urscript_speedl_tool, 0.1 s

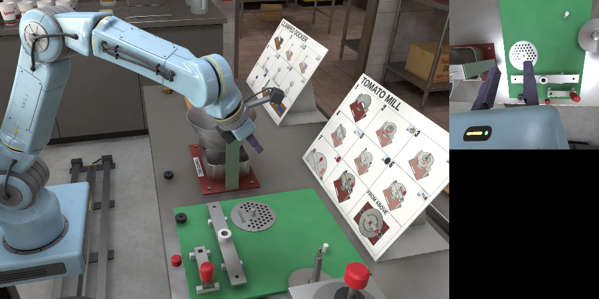R 68 431 703, 52 83 19, 35 0 -93, 37. Base. Camera 660, 0 53 85, 100 0 0

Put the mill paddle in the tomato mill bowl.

speedl(in_tool([-0.063, 0.227, 0.060, -0.17, 0.26, 0.21]), a=5)
rq_move(119)
set_base([0.000, 0.000, 0.00])
